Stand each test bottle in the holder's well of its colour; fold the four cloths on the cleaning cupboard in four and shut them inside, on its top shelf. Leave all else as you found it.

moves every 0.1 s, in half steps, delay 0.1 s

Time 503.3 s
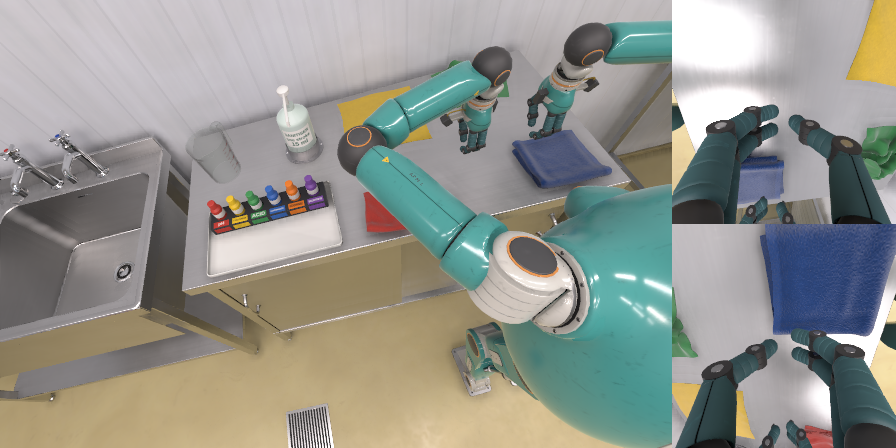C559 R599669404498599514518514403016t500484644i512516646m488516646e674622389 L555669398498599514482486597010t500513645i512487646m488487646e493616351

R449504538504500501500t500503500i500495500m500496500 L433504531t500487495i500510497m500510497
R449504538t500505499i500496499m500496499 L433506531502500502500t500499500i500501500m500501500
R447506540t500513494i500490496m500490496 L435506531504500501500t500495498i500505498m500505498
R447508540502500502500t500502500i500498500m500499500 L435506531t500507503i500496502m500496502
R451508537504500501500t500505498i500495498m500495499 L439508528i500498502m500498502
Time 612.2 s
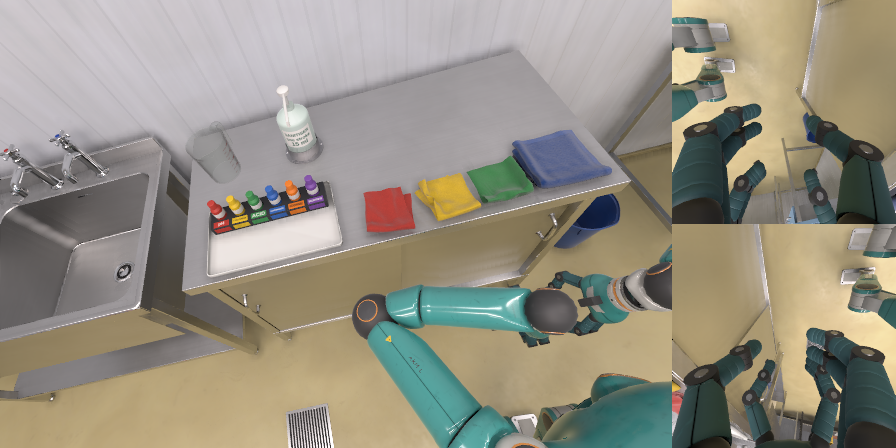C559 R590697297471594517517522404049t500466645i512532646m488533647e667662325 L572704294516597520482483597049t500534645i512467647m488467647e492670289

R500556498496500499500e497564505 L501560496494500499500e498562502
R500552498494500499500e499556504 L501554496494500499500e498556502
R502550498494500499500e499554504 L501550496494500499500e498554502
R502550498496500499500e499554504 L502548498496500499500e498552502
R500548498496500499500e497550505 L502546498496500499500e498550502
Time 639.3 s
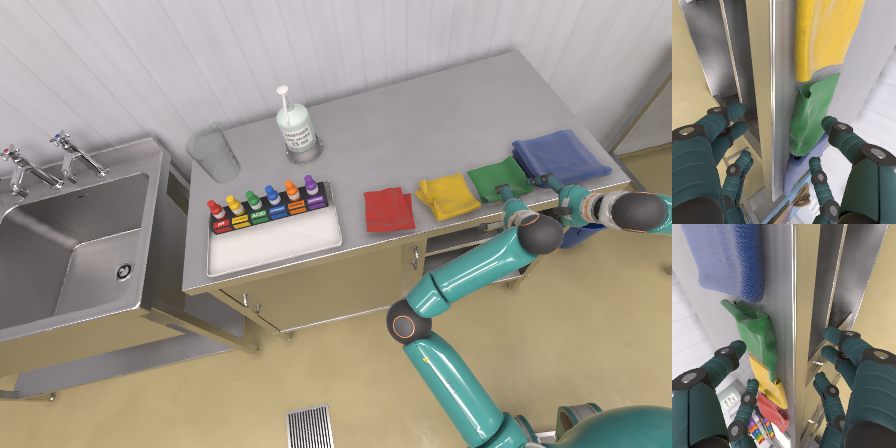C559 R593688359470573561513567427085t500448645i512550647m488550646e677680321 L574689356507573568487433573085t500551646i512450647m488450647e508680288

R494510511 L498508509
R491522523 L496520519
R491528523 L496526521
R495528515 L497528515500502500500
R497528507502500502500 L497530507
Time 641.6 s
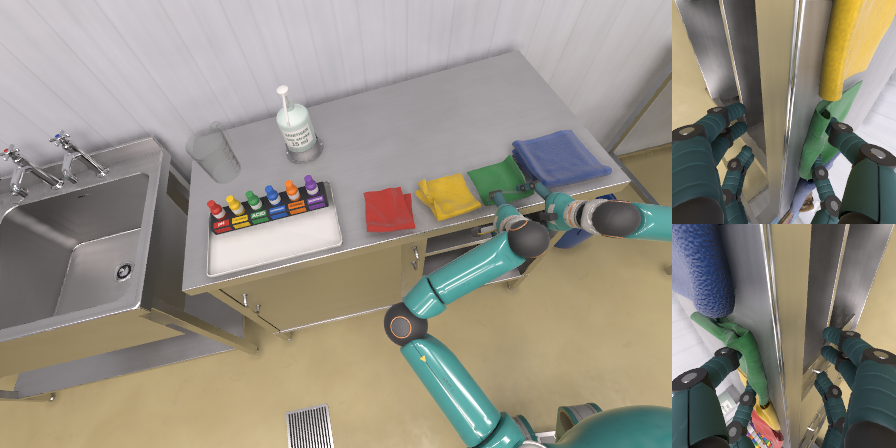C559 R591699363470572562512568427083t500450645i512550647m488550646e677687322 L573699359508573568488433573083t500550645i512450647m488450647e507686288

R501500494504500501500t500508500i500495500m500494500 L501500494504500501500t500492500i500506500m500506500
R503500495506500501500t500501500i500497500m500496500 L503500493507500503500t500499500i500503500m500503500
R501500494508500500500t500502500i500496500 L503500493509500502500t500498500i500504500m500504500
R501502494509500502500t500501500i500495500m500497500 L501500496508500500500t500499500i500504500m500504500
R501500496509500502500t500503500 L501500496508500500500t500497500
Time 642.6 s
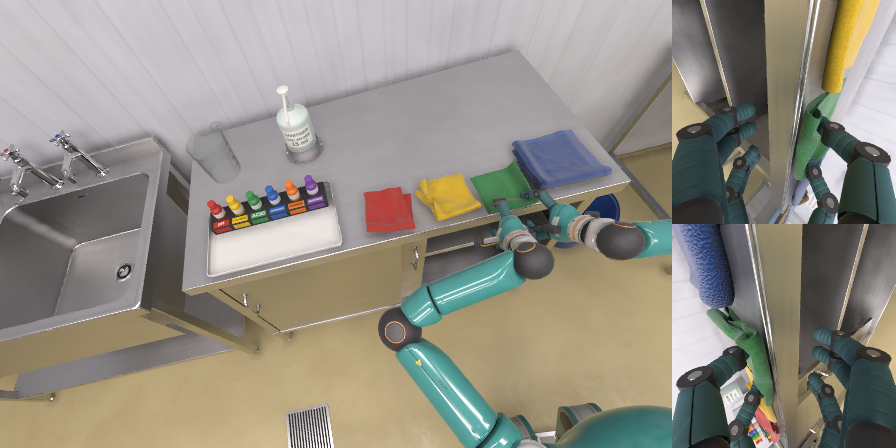C559 R592699359468561573511578439063t500459645i512539647m488539646e680689322 L574699356506561579490422562062t500541646i512461647m488462647e503688286

R501500496513500503500t500502500i500499500m500499500 L501500494513500501500t500498500i500502500m500502500
R501500496513500501500t500509499i500493499m500493499 L501500494513500501500t500491499i500507499m500507499
R501500494513500501500t500503500i500497500m500497500 L501500496513500503500t500498500i500501500m500502500
R501500494515500503500t500505500i500495500m500495500 L501500496515500503500t500491498i500507499m500507499
R501500496515500503500i500498500m500498500 L501500494515500503500t500497500i500503500m500502500
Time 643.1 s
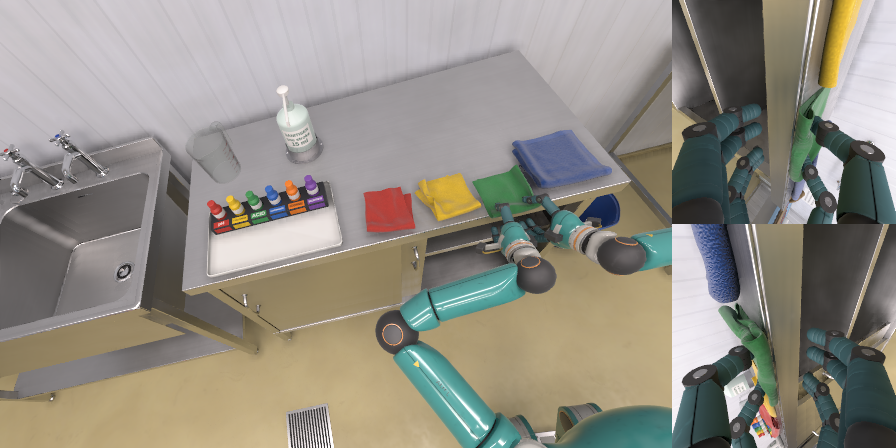C559 R592699358467551580509586449051t500465645i512533646m488533646e682690321 L574698355505551586491415551050t500534645i512467646m488467646e502690285

R501500494515500503500t500510498i500493499m500493499 L501500494515500503500t500496500i500504500m500504500
R501500494515500503500t500502500i500499500m500499500 L501500494515500503500t500497500
R501500494515500503500t500507499i500494499m500494500 L503500493517500502500t500490498i500507499m500508499
R501500494517500502500t500502501i500498501m500498501 L503500493517500502500t500498500i500501500m500501500
R501500496513500503500t500506499i500495499m500496499 L501500496513500503500t500491498i500507499m500507499
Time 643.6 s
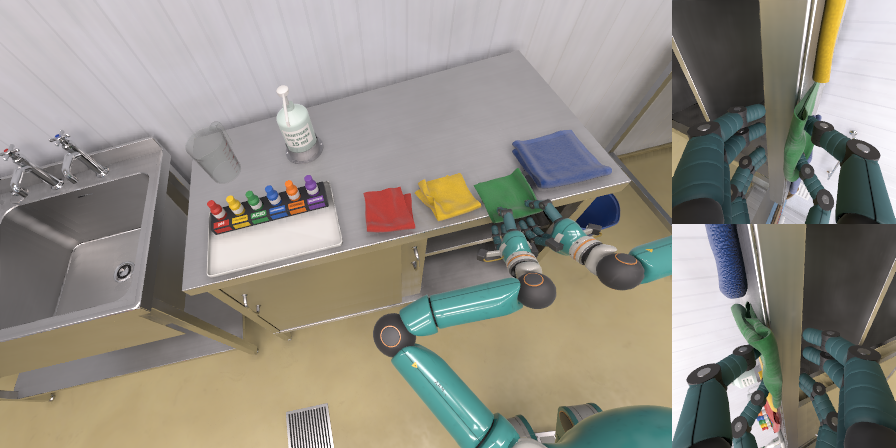C559 R592698357466538586507592462039t500472645i512528646m488528646e683692321 L574698353504537593493408538036t500526644i512473646m488474646e500692284

Rt500515496i500488497m500489497 Lt500501501i500501501m500500501
R500500500502500500500t500503500i500498500m500497500 L500502500t500495499i500504499m500504499
R500502502t500508498i500494499m500494499 L500504502t500503502i500499501m500498501
R498506502t500493503i500506502m500505502 Lt500503502
Rt500492502 Lt500504502m500498501
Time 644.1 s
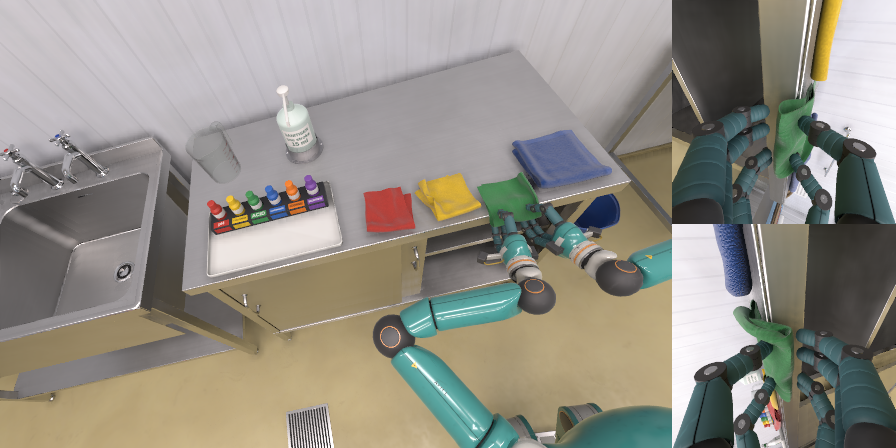C559 R592698356465533588506594467024t500480644i512520645m488521645e684693321 L574698353504533594494406534032t500525645i512476646m488476646e500694284

Rt500491503
Rt500494502
Rt500497501
Rt500499500
Rt500503499 L500500500t500499499
R500498500t500508499i500495500m500495500 Lt500493499i500505500m500505500
R500496500 L500496500
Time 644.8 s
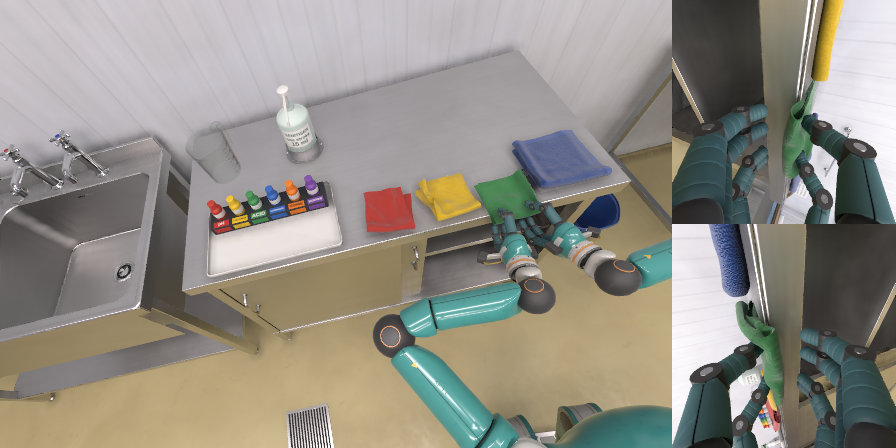C559 R592699356465533588506594467038t500471646i512526647m488525646e684694321 L574698353504534594494406534036t500528646i512475647m488475647e500694284

R500494500t500507499i500495500m500495500 L500494500i500505500m500505500
R500494500t500507499i500495500m500495500 L500496500t500494500i500505500m500505500
R500496500t500506499i500495500m500495500 L500496500t500494500i500505500m500505500
R500496500t500506500i500495500m500495500 L500494500t500494500i500505500m500505500
R500494500t500505500i500495500m500495500 L500494500t500494500i500505500m500505500
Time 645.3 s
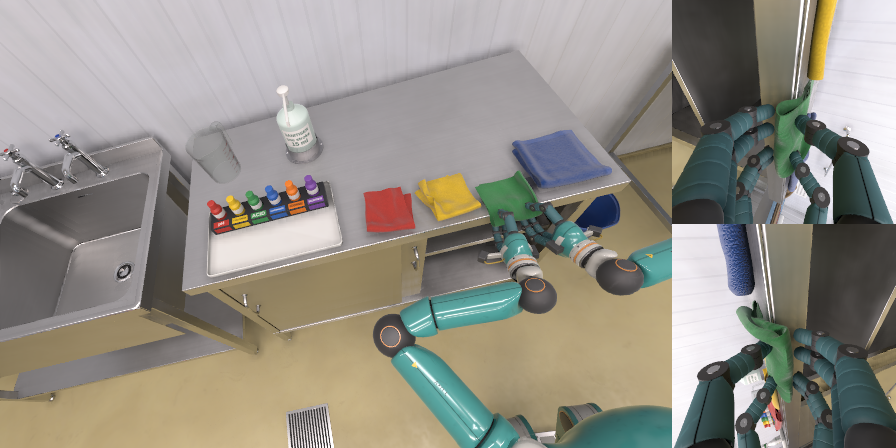C559 R592697356465533588506594467022t500479646i512518647m488518647e684693321 L574696353504534594494406534020t500520646i512482647m488482647e500693284

R500494500t500505500i500495500m500495500 L500494500t500494500i500505500m500505500
R502496500t500506500i500495500m500495500 L500496498t500494500i500505500m500505500
R502496498t500506500i500495500m500495500 L500496498t500493499i500505500m500505500
R500494498t500506500i500495500m500495500 L502494498t500493499i500505500m500505500
R500494498t500507499i500494500m500494500 Lt500493500i500506500m500506500
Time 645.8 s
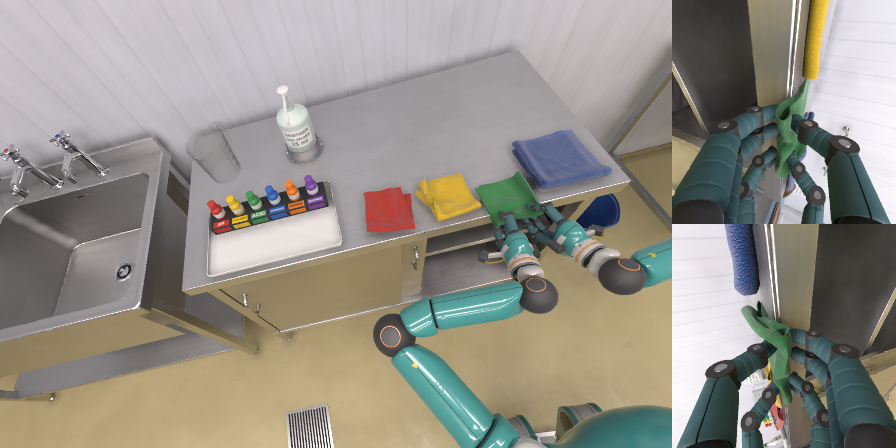C559 R592695356465533588506594467010t500485646i512512647m488512647e684692321 L574695352504534594494406534006t500512646i512489647m488489647e500692284

R500496500t500508499i500493499m500494499 L500496500t500494500i500506500m500506500
R502496498t500508499i500493499m500493499 L500494498t500493499i500507499m500507499
R502496498t500507499i500493499m500493499 Lt500498499i500508499m500508499
Rt500502498i500493499 L500498500t500498498i500506498m500508498
Rt500502498i500492499m500493499 Lt500486493i500511495m500510495
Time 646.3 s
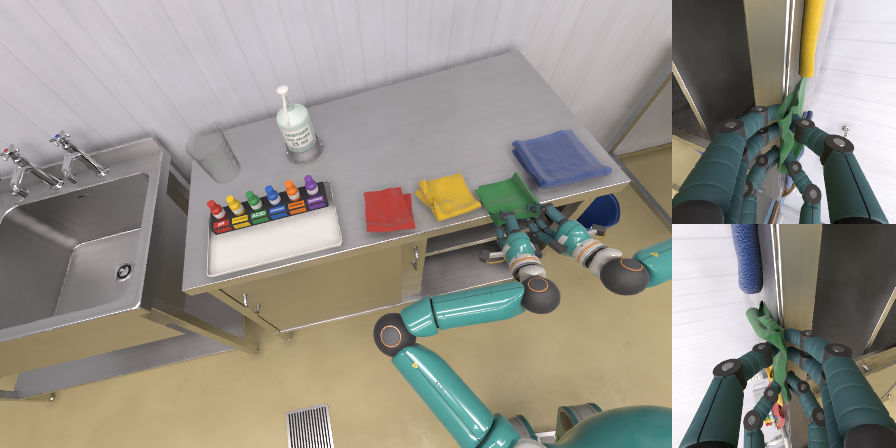C559 R592694355465533588506594467002t500489647i512508648m488507648e683691321 L575694352504534594494406534001t500511648i512492649m488493648e500692284

Rt500515494i500490496m500491496 Lt500475487i500517491m500516491
Rt500525488i500484491m500485492 Lt500467481i500523487m500521487
Rt500533482i500479487m500479488 Lm500522488
Lt500469482
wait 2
R502478498498500500500 L499478496498500498500
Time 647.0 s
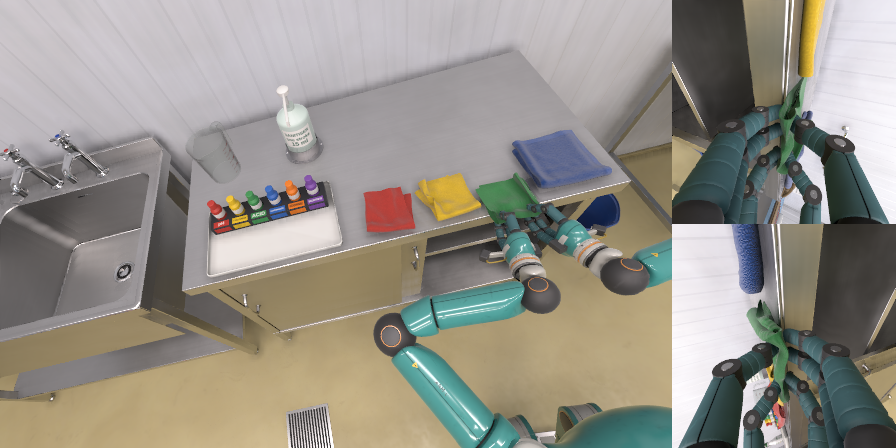C559 R592694355465533588506594467000t500489647i512506648m488505647e683691321 L575694352504534594494406534000t500510647i512493648m488494647e500692284

R503454493496500499500 L500454492496500499500
R503444487496500499500 L503444487496500499500
R505450485494502499500 L505450485496500499500
R505448478494502499500 L505448478494500499500e508462500
R507446474492500500500 L506446472492500500500e515456501
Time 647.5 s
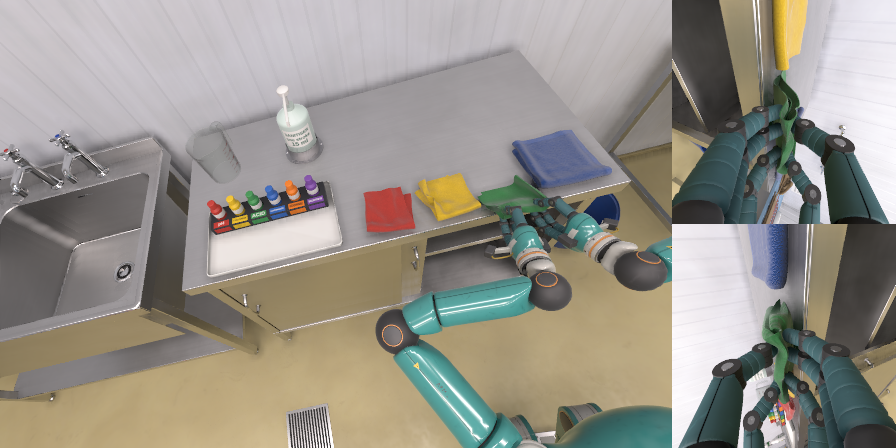C559 R593684353466537587506593463000t500489647i512506648m488505647e682685321 L575683350504537593494407537000t500510647i512493648m488494647e502686285

R510454469491500498500 L508454470491498498500e513460501
R511466467491500498500 L510468469491500498500
R510496469494500499500 L510496469494500499500
R510526473494500499500 L510526473494500499500
R508546482494500499500 L508546482494500499500
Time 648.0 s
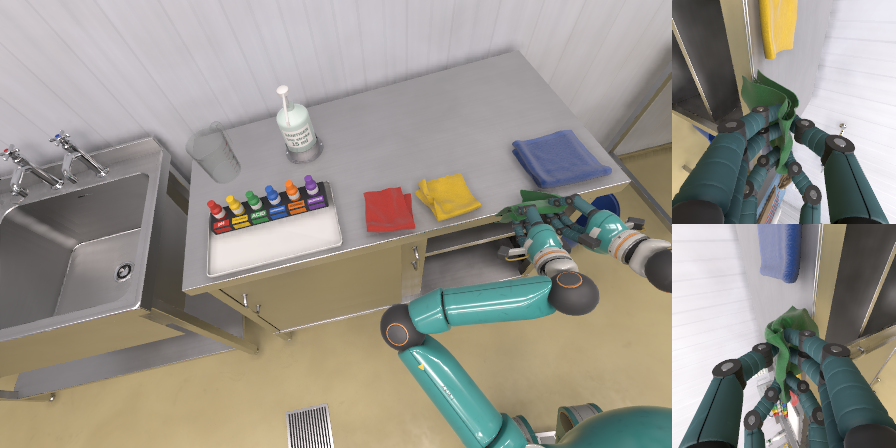C559 R595674344466543584507590457000t500489647i512506648m488505647e680677319 L577674341504543590493410543000t500510647i512493648m488494647e505677285

R506552489496500499500 L504554489496500499500
R503554497 L503554497
R503554503 L503554503
R504554507 L504554507
R502554510 L502552510
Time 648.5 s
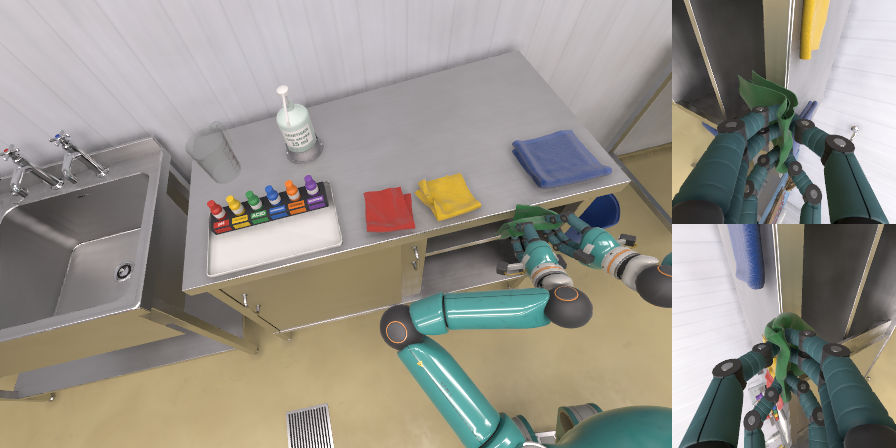C559 R597688342467546582508589454000t500489647i512507648m488506647e683684320 L579688339505546589492412546000t500510647i512493648m488494647e505684286

R503554512 L505552511e497526503
R505552511 L505554511e498524502
R503552512 L503552512
R501550512502500502500 L501550512502500500500
R501552512 L499552513
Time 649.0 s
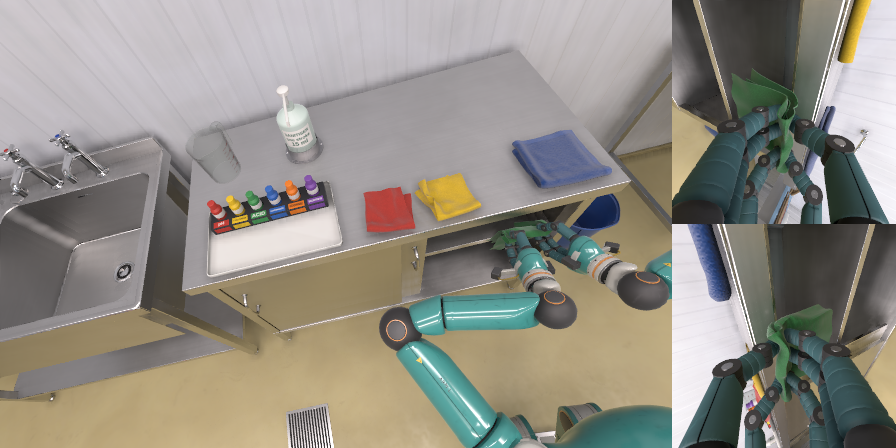C559 R598703345467546582508589454000t500489647i512507648m488506647e686693321 L580702342505546589492412546000t500510647i512493648m488494647e504691287

R501548512502500500500 L501548512502500502500
R499530506 L502530508
hold
R500500500
hold
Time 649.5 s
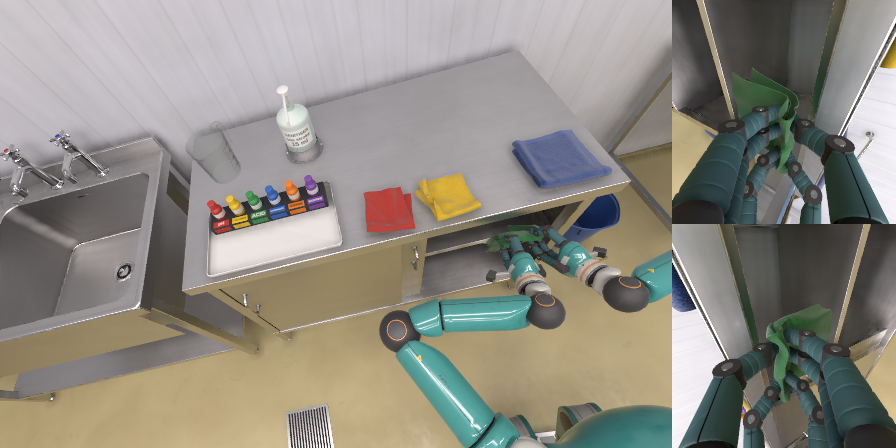C559 R598712347467544583508589456000t500489647i512507648m488506647e687699321 L580712344504544589493411545000t500510647i512493648m488494647e503698287

hold
R500502500 L500502500
R500510500e500512502 L498510500e503530503
R500524502e497530507 L498526502e506566511
R498538502498500500500e494550511 L498540502e510588518
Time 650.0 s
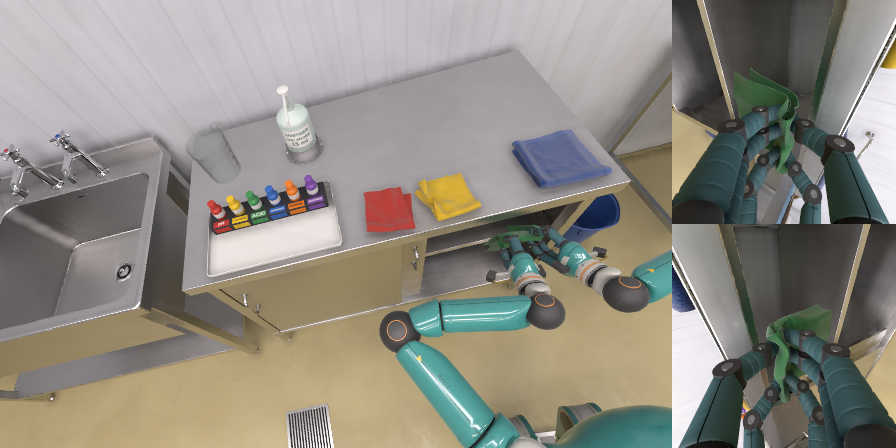C559 R598713347466544583508589456000t500489647i512507648m488506647e687700321 L580712344504545589492411545000t500510647i512493648m488494647e504700287

R498550502e493562514 L500548502498500500500e513596520
R500556502e495564513 L500554502e512594518
R500552500e495560513 L500552502e512586516
R500542500e493552514 L500542502e510570516
R500536500e493546514 L500536500e508560517
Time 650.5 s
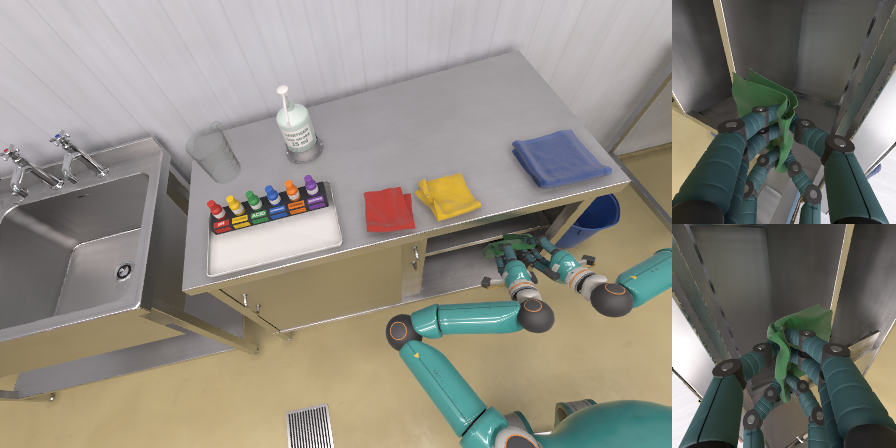C559 R598727348466545583508589455000t500489647i512507648m488506647e686716324 L580726345505546589493412546000t500510647i512493648m488494647e507725292

R500536500e491546514 L500536500e508558519
R500538500e491550514 L500540500e510562518
R500536500e491548514 L500538500e510558518
R500536500e491544514 L500536500e510556518
R500536500e491544514 L500536498e510556518
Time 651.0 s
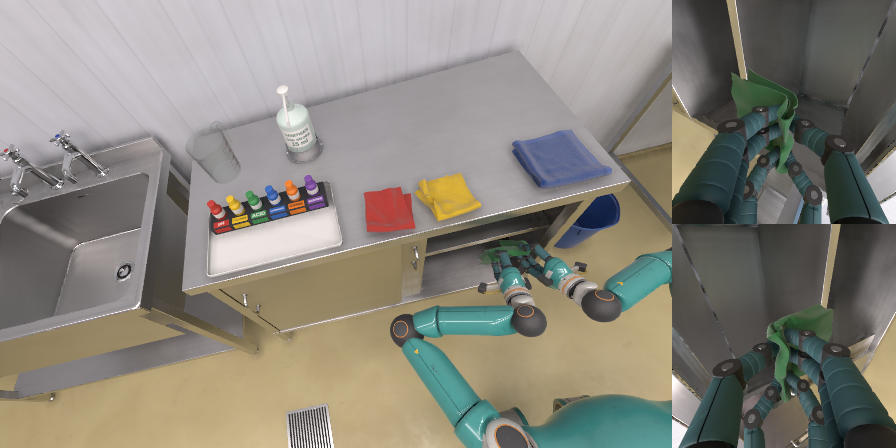C559 R598737348466545583507589455000t500489647i512507648m488506647e684729328 L580737345505546589492411546000t500510647i512493648m488494647e509741297

R500538500e491546514 L500536498502500500500e510556518
R502536498e491544514 L500536500e512554518
R502536498e490544512 L502536498e514554517
R500530498502500500500e490538512 L502530498e514548515
R500520498e492526508 L500518498e513536512
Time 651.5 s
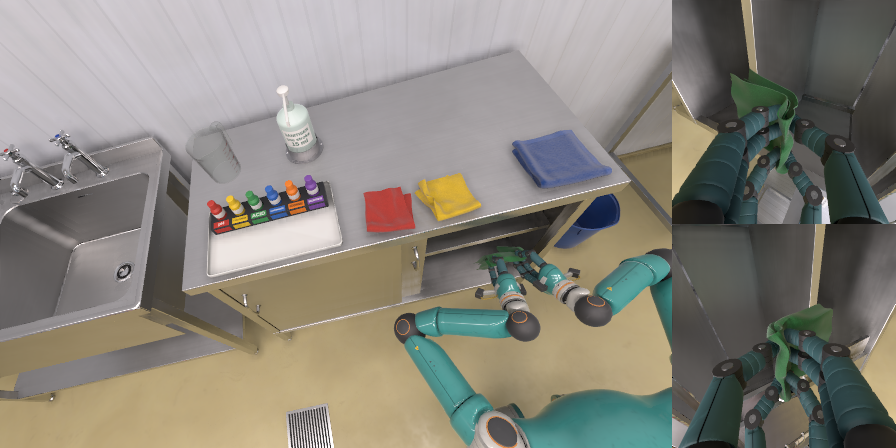C559 R598747348466545583508589455000t500489647i512507648m488506647e681741332 L580747344505545589492411545000t500510647i512493648m488494647e512757301

Le510520506
hold
L500502500
hold
hold
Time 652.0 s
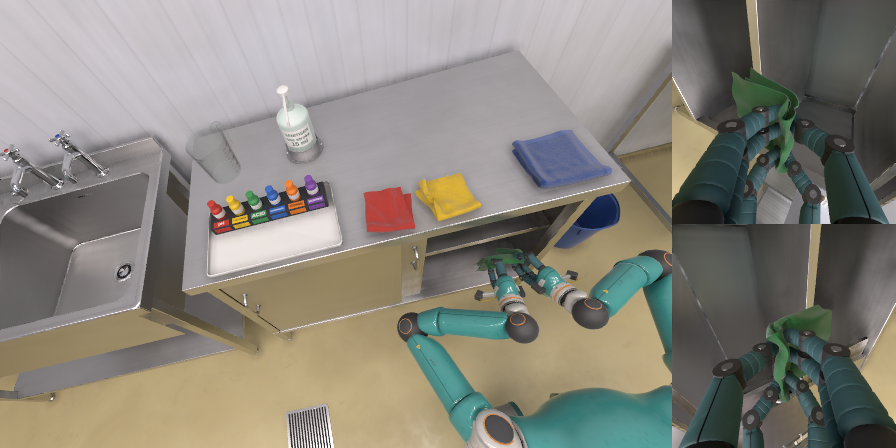C559 R598749347466544583508589456000t500489647i512507648m488506647e680744333 L580749344505545589492411545000t500510647i512493648m488494647e514762303

hold
hold
hold
hold
hold
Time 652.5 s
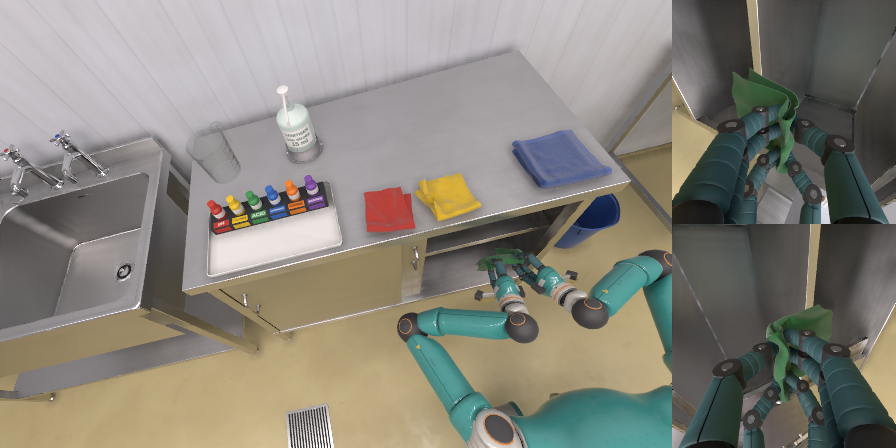C559 R598750347466544583508589456000t500489647i512507648m488506647e680744333 L580749344505545589492411545000t500510647i512493648m488494647e514762303

hold
hold
hold
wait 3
B502500500
B512501500
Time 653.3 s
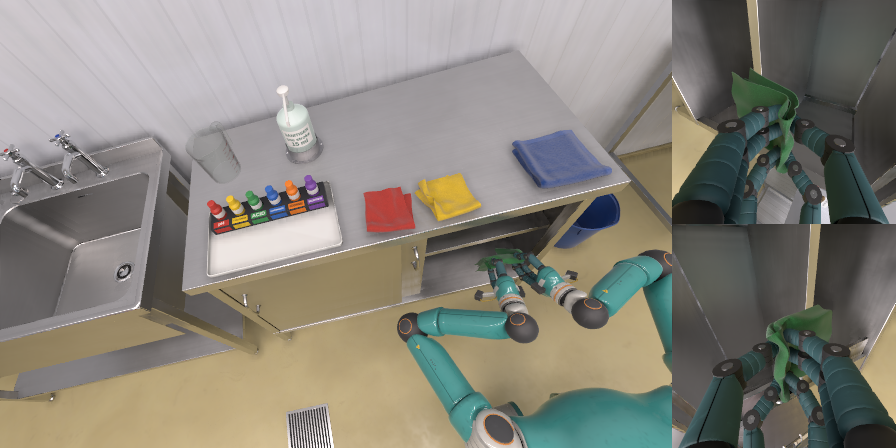C559 R598750347466544583508589456000t500489647i512507648m488506647e680744333 L580749344505545589492411545000t500510647i512493648m488494647e514762303

B526503500
B534504500
B529503500
B515501500
hold
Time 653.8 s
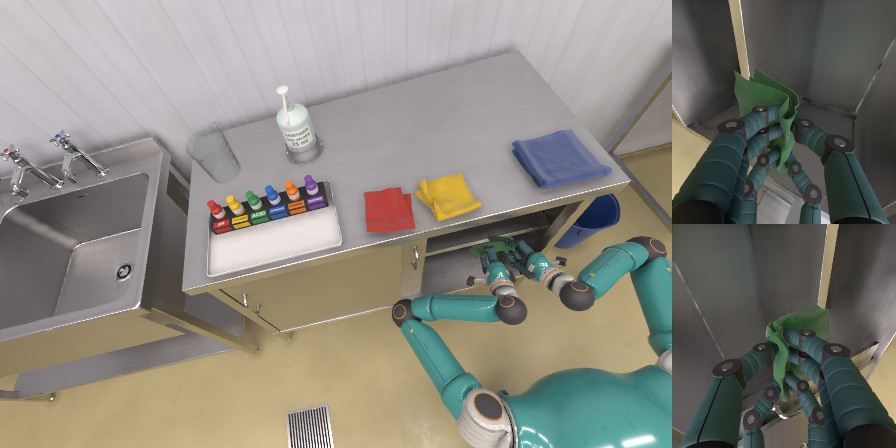C559 R594750360466545583508589455000t500489647i512507648m488506647e677744345 L576750356505545589492411545000t500510647i512493648m488494647e511762315

hold
hold
hold
hold
hold
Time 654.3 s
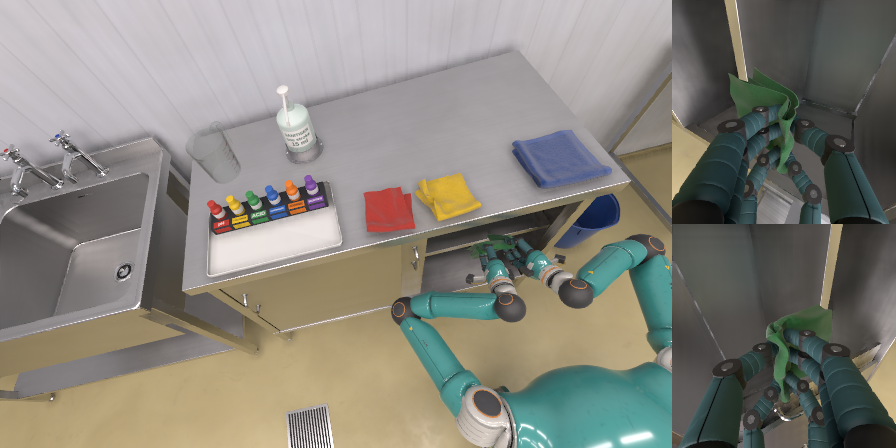C559 R594750360466544583508589456000t500489647i512507648m488506647e677744345 L576749357505545589492411545000t500510647i512493648m488494647e511762315

hold
hold
hold
hold
hold
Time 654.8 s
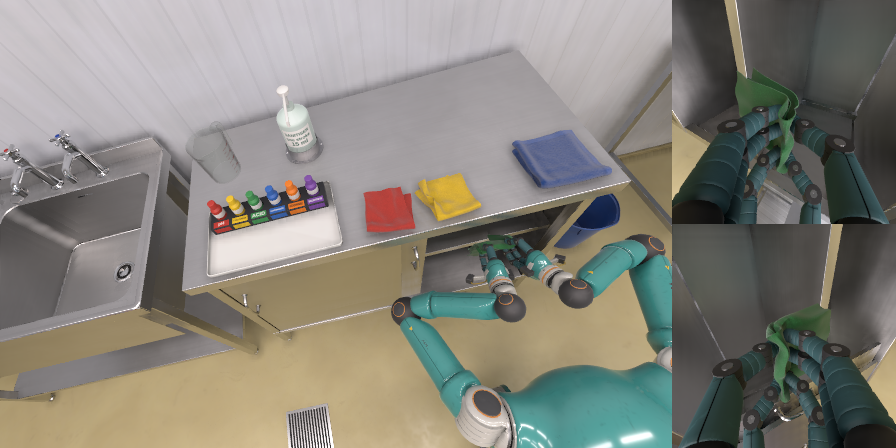C559 R594750360466544583508589456000t500489647i512507648m488506647e677744345 L576749357505545589492411545000t500510647i512493648m488494647e511762315

hold
hold
hold
hold
hold
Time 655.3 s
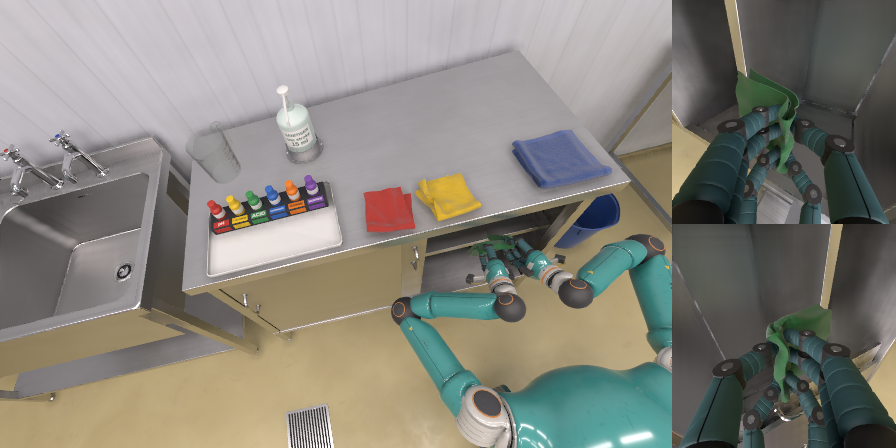C559 R594750360466544583508589456000t500489647i512507648m488506647e677744345 L576749357505545589492411545000t500510647i512493648m488494647e511762315

hold
hold
hold
hold
hold
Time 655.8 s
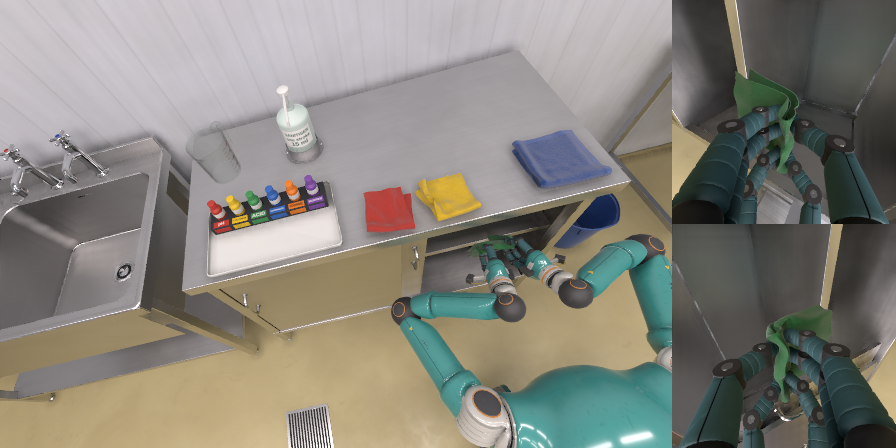C559 R594750360466544583508589456000t500489647i512507648m488506647e677744345 L576749357505545589492411545000t500510647i512493648m488494647e511762315

hold
hold
hold
hold
hold
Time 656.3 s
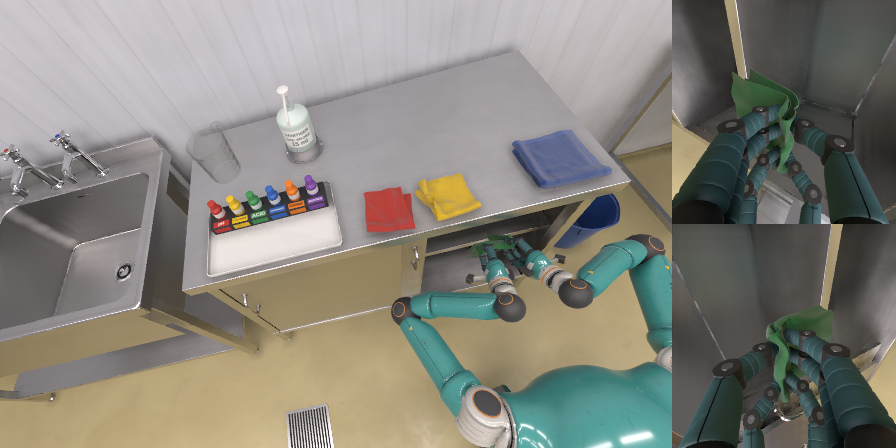C559 R594750360466544583508589456000t500489647i512507648m488506647e677744345 L576749357505545589492411545000t500510647i512493648m488494647e511762315

hold
hold
R499500504 L499500504
R496502528502500500500 L496502528502500500500e478480493
R494504555 L493504553502500502500e463462490
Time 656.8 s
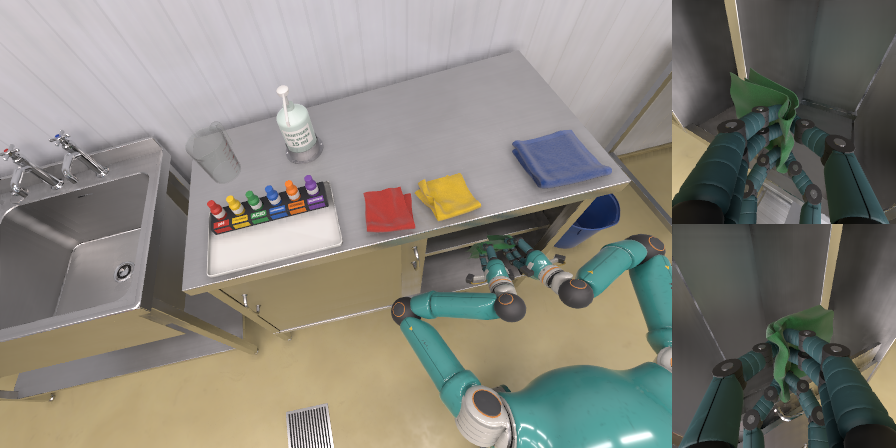C559 R594750360466544583508589456000t500489647i512507648m488506647e677744345 L576749357505545589492411545000t500510647i512493648m488494647e511762315

R494504567504500501500 L492504565504500501500e461454488
R492504567 L490504568e467458489
R492506565504500501500 L488504566504500501500e477476491
R490506566504500501500 L488504566e489494494
R490506566504500501500 L490506566504502501500e497504497
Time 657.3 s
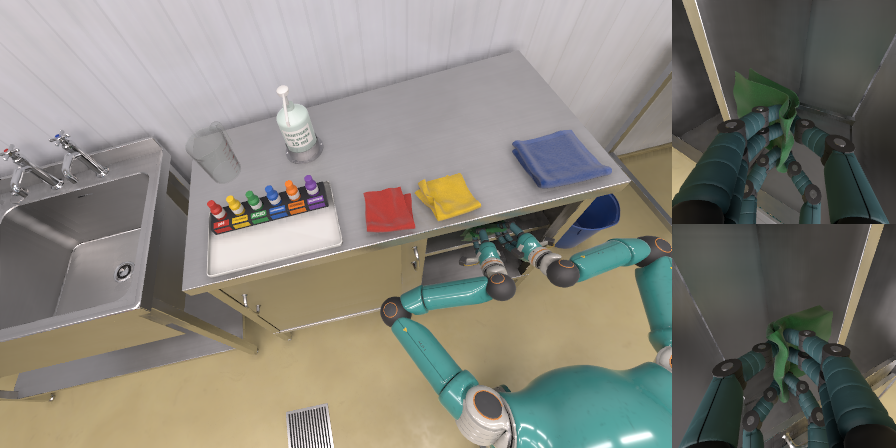C559 R592751377466542584508591458000t500489647i512507648m488506647e682746344 L574750373504542591493410542000t500510647i512493648m488494647e502752313

R492506565504500501500 L490508566e500506498
R490508566 L488508566504500501500e500504500
R488508566504498501500 L488506566
R488506566 L486506567504500499500
R489508564502500502500 L488508564
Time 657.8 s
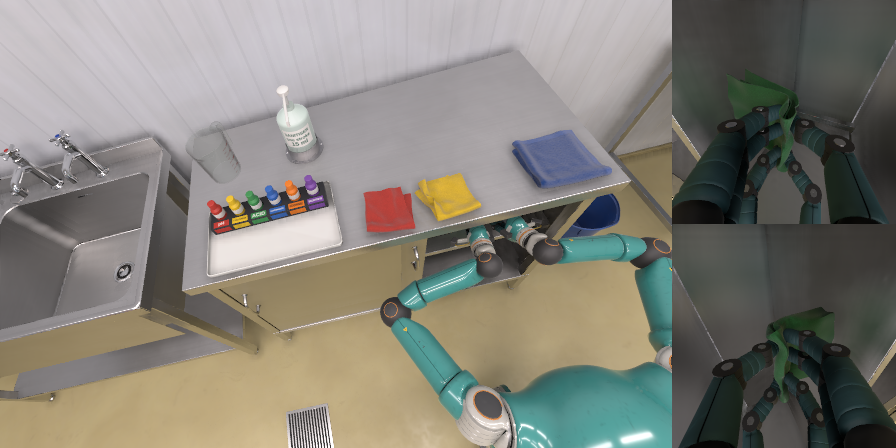C559 R589753395466539586507592461000t500489647i512506648m488506647e682748344 L572752392504539592494408540000t500510647i512493648m488494647e503753313

R488510564502500502500 L488512564504500501500
R489514562502500502500 L487514562
R489520560 L487522560
R490524556 L490526556
R493518534502500500500 L493520534
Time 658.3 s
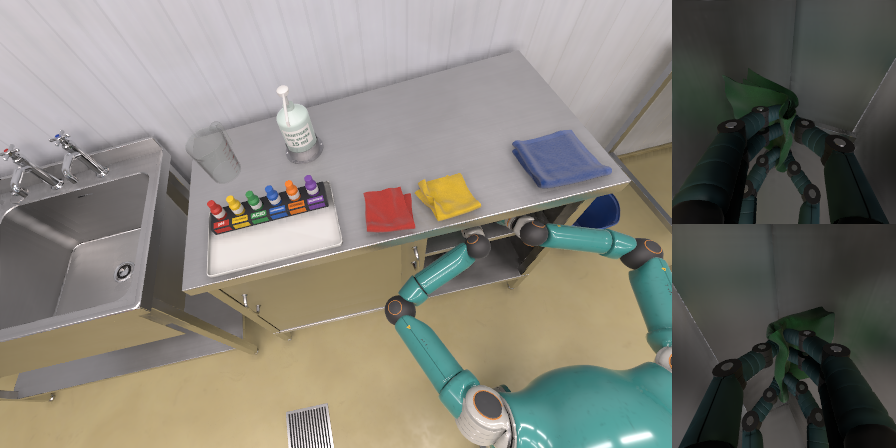C559 R586756412465537586506593463000t500489647i512506648m488506647e678750345 L569755409504537593494407537000t500510647i512493648m488494647e506755315

R498506511
L498500500
hold
L500500500
hold
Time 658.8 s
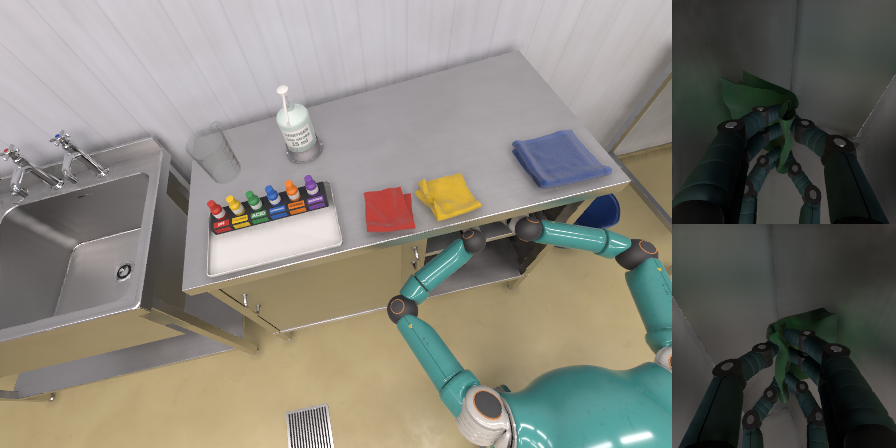C559 R586758417465536587507593464000t500489647i512506648m488506647e676751345 L568758414504537593494407537000t500510647i512493648m488494647e508756315

hold
hold
hold
hold
hold
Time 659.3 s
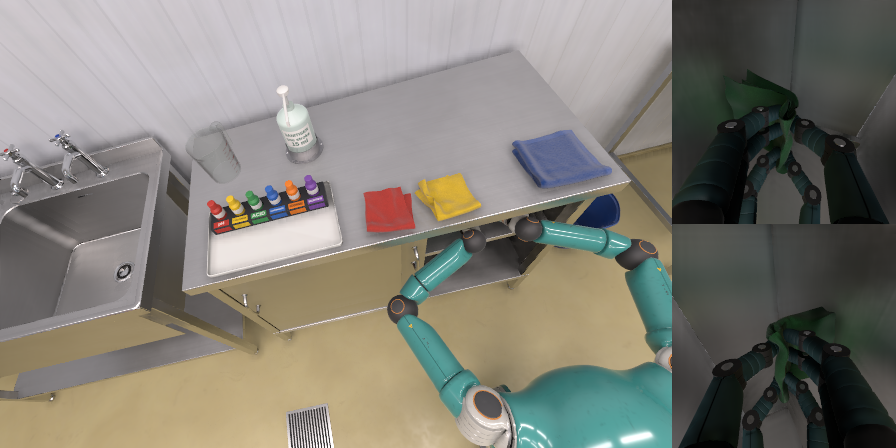C559 R586758417466536587507593464000t500489647i512506648m488506647e676751345 L568758413504537593494407537000t500510647i512493648m488494647e508756315

hold
hold
hold
hold
hold
